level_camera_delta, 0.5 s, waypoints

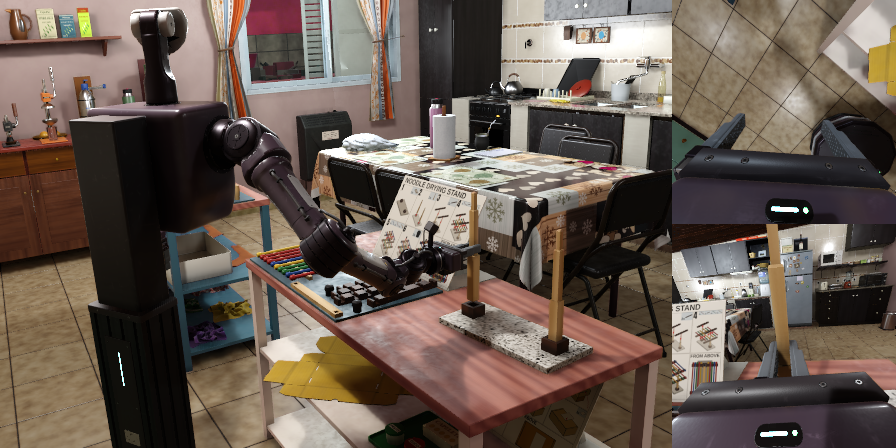R 322 522 1549, 84 0 55, 55 0 -84, 15. L -634 659 1970, -1 99 15, 87 9 -49, 110. Base. Camera 725, -1 27 96, 100 5 0

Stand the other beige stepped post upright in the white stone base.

R499527500500500500485 L500500500500500500500 B500500500
